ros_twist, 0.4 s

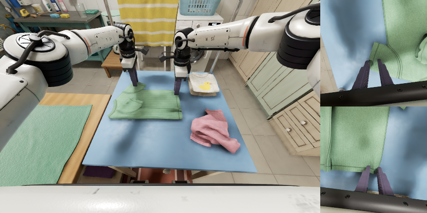R 577 -90 814, 0 0 -100, 100 -4 0, 22. L 650 148 815, 3 0 -100, -100 3 -3, 25. Base. Head 0 52. Camera 144 0 1228, 62 0 -79, 0 -100 0

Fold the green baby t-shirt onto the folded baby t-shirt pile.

right_twist: {linear: {x: -0.006, y: 0.001, z: 0.000}, angular: {x: 0.00, y: -0.01, z: 0.00}}
right_gripper: {position: 0.013}
left_twist: {linear: {x: -0.005, y: 0.000, z: -0.001}, angular: {x: 0.00, y: 0.00, z: 0.00}}
left_gripper: {position: 0.012}
cmd_vel: {linear: {x: 0.000, y: 0.000}, angular: {z: 0.000}}
head: {pan: 0.00, tilt: 0.00}
